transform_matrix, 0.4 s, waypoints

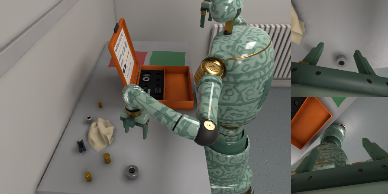R 294 -187 366, 0 0 -100, 0 -100 0, 110. L 271 563 131, 0 -1 -100, -99 -13 0, 76. Base. Camera -151 1086 861, 45 -64 -62, -83 -56 -2
right matrix: 1.000 0.000 -0.003 0.294 0.000 -1.000 0.001 -0.187 -0.003 -0.001 -1.000 0.366; gripper: 0.110
left matrix: 0.134 -0.991 0.002 0.271 -0.991 -0.134 -0.009 0.563 0.009 -0.001 -1.000 0.131; gripper: 0.076
base: 0.000 0.000 0.000

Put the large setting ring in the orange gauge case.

right matrix: 1.000 0.000 -0.001 0.294 0.000 -1.000 0.001 -0.187 -0.001 -0.001 -1.000 0.367
left matrix: 0.229 -0.974 0.000 0.227 -0.974 -0.229 -0.002 0.658 0.001 0.001 -1.000 0.124; gripper: 0.079
